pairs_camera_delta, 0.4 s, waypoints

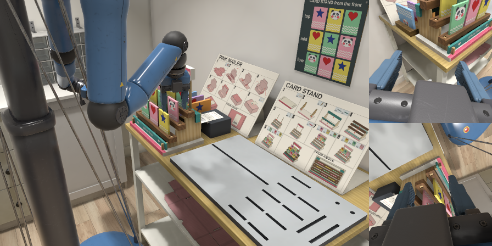R -37 -61 1082, -4 81 59, -97 12 -23, 60. L -365 -132 1512, 95 30 -5, -22 60 -77, 94. Base. Camera 666, -1 -90 -44

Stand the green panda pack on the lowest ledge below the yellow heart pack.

R: position x=+37 y=+42 z=-67 rotation rx=-0.4 ry=+2.2 rz=+0.9 | base forward=+0 left=+0 turn_left=+0.0
